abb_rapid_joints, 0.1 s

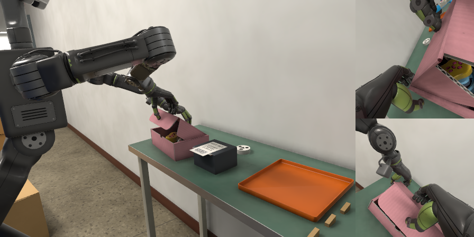R joints 101 18 -111 108 47 -66 95, 500 18 161, 13 2 -99, 97 21 13, 50, tips 16 15 124, 21 80 125, 4 79 125, -13 79 122, -27 81 109. L joints 80 33 -104 70 104 -22 -19, 624 112 53, 13 -13 -98, -68 72 -18, 50, tips 15 -15 124, 21 -80 125, 4 -79 125, -12 -80 122, -28 -82 109. Torso joints 409. Base. Camera 28 -983 435, 45 85 -26, 87 -49 -8
T_ROB_R: MoveAbsJ [101.4,17.7,-111.3,108.3,47.0,-66.1,94.6], vmax, fine, tool0;
T_ROB_R: g_MoveTo 49.5;
T_ROB_R: Set_thumb [15.6,14.5,124.1];
T_ROB_R: Set_index [21.1,79.6,125.1];
T_ROB_R: Set_middle [4.3,78.5,125.2];
T_ROB_R: Set_ring [-12.5,78.8,121.9];
T_ROB_R: Set_little [-27.4,81.1,109.3];
T_ROB_L: MoveAbsJ [80.2,33.0,-104.3,70.3,103.5,-22.2,-19.5], vmax, fine, tool0;
T_ROB_L: g_MoveTo 49.7;
T_ROB_L: Set_thumb [15.3,-14.5,124.2];
T_ROB_L: Set_index [21.4,-79.5,125.4];
T_ROB_L: Set_middle [4.2,-78.8,124.9];
T_ROB_L: Set_ring [-12.4,-79.6,121.6];
T_ROB_L: Set_little [-27.6,-82.0,109.3];
Set_torso [409.0];
Set_base [0.0,0.0,0.0];

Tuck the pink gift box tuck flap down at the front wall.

T_ROB_R: MoveAbsJ [99.3,17.5,-112.7,111.1,36.4,-69.3,101.1], vmax, fine, tool0;
T_ROB_R: g_MoveTo 46.7;
T_ROB_R: Set_thumb [14.7,14.8,124.1];
T_ROB_R: Set_index [21.2,79.9,125.9];
T_ROB_R: Set_middle [4.3,73.5,125.1];
T_ROB_R: Set_ring [-12.6,73.8,121.9];
T_ROB_R: Set_little [-27.4,77.9,109.3];
T_ROB_L: MoveAbsJ [79.7,33.5,-103.8,70.7,104.0,-22.5,-20.7], vmax, fine, tool0;
T_ROB_L: g_MoveTo 49.6;
T_ROB_L: Set_thumb [15.4,-15.1,124.2];
T_ROB_L: Set_index [21.4,-79.2,124.7];
T_ROB_L: Set_middle [4.1,-78.3,124.9];
T_ROB_L: Set_ring [-12.4,-79.8,121.7];
T_ROB_L: Set_little [-27.4,-82.4,109.2];
Set_base [0.0,-0.1,0.0];
